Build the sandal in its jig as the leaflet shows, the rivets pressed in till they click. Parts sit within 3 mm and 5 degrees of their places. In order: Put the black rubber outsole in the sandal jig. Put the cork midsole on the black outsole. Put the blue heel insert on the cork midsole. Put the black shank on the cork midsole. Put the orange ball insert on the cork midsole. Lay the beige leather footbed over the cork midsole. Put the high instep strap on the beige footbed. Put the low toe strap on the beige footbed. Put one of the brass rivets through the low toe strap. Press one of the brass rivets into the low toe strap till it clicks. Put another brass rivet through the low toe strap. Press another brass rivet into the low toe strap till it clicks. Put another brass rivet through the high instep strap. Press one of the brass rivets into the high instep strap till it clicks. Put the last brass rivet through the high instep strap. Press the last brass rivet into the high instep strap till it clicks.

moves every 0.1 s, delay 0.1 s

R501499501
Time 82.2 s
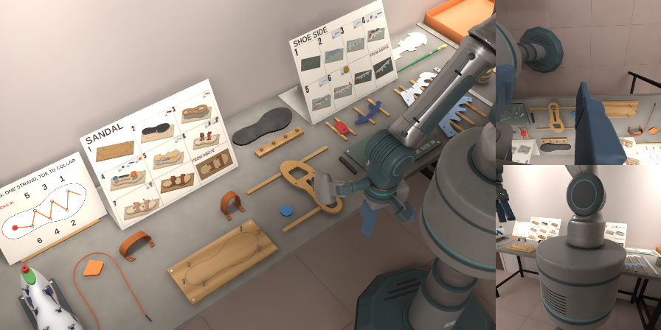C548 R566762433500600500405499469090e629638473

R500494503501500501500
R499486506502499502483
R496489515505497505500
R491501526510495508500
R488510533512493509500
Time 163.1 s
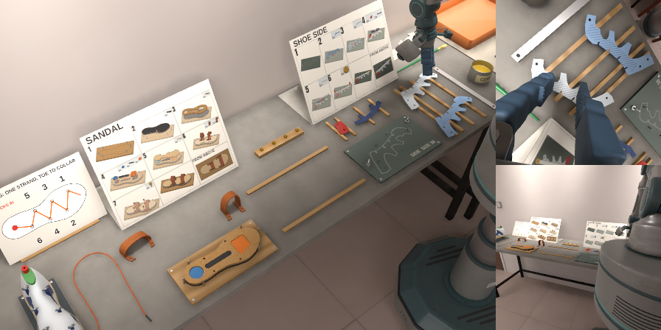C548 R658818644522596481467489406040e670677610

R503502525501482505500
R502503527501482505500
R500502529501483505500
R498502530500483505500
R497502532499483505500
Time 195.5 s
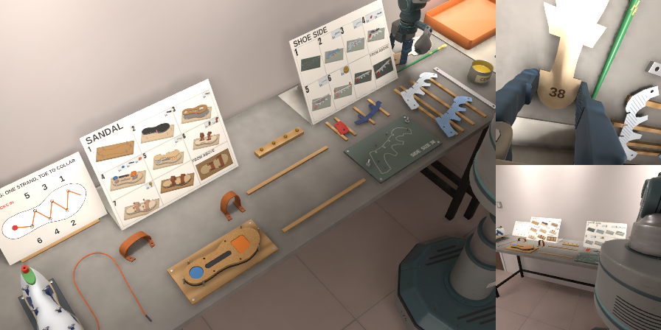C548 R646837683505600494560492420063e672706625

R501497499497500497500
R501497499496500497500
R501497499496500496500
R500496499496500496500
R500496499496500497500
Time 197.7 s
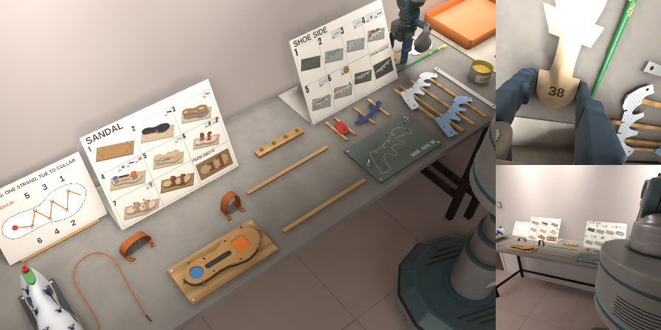C548 R646836683506599492560490420066e672706624

R499500500
hold
R500500500
R501500500500500500493
R501500499
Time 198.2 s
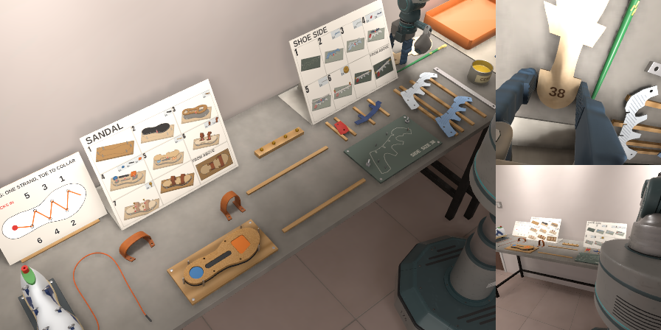C548 R646837683505600493560491420066e672707625

hold
hold
R501502498499500499497
hold
R501502498
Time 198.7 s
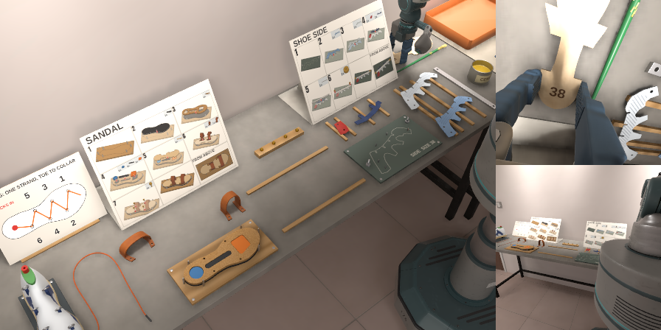C548 R646836683505600494560492420059e672706625

hold
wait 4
R501502498500500500500
R501503498
R501503498500500501500
R501503498500500501500
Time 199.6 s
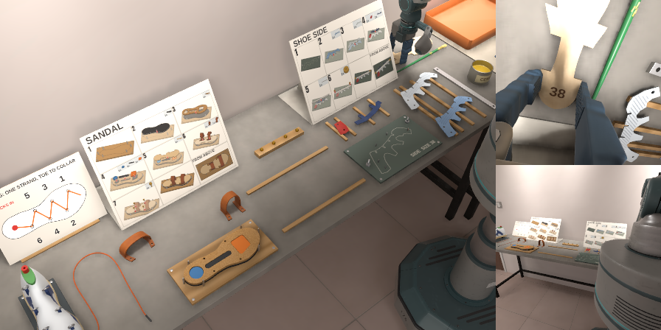C548 R646837683504600495560494420058e672705624

hold
R500502499
R500501499497500497500
R500500499496500496500
R500499499496500496500
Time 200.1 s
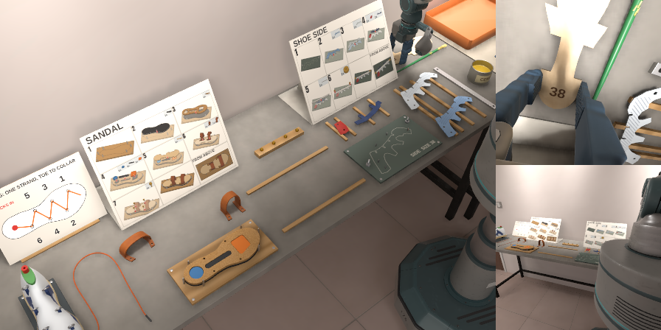C548 R646837684503600496560495420058e672705625

R501499499496500496500
R501499499495499496500
R501499499495500496500
R501500498496500496500
R501500498496500497500
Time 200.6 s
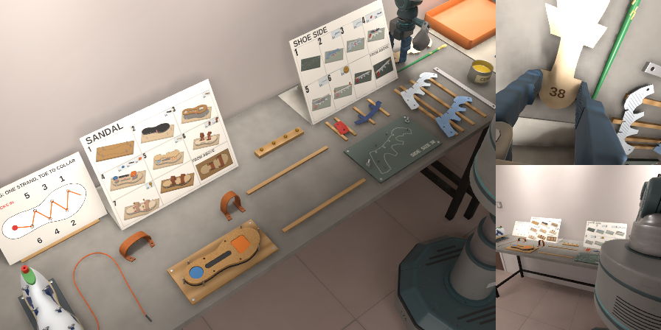C548 R645835684509599489559486421058e671710625

R501499498496500497500
R501499499496500496500
R501499499496500496500
R501500499496500497500
R501500498497500498500
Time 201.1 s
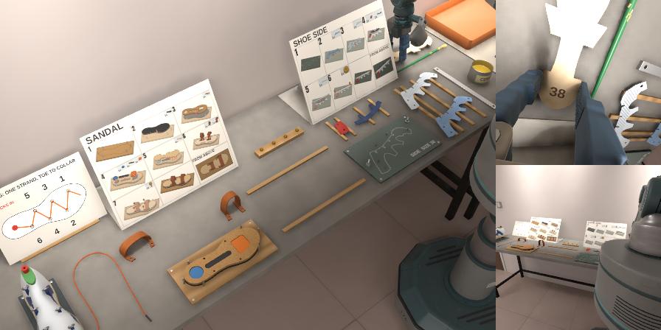C548 R645834684514598484559479422058e670714625

hold
hold
hold
hold
R501502498499501499500
R501501498498502499500
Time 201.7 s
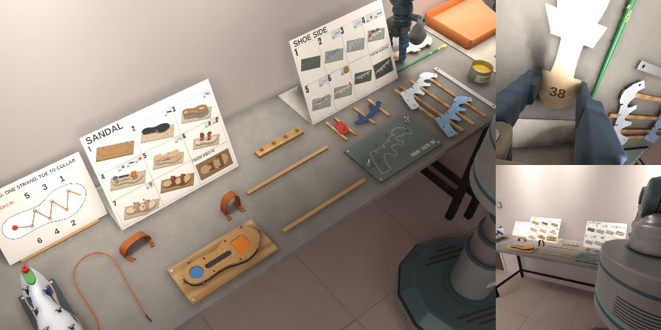C548 R645834684515597483558477422058e669716626

R502501499498503499500
R502502499499504499500
R503502498499504499500
R503502498498504499500
R503501499498504499500
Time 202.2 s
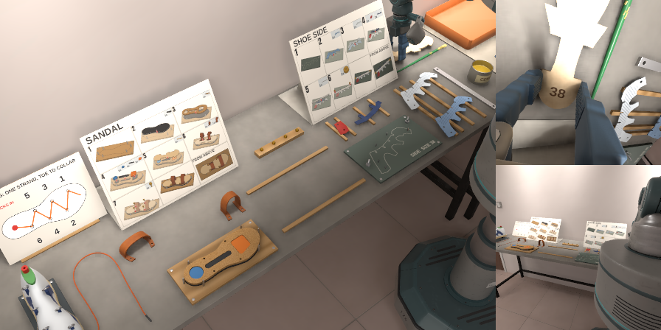C548 R645834685514597481554477419058e670717626

R503502499498504498500
R503502499499504498500
R503502498499504499500
hold
hold
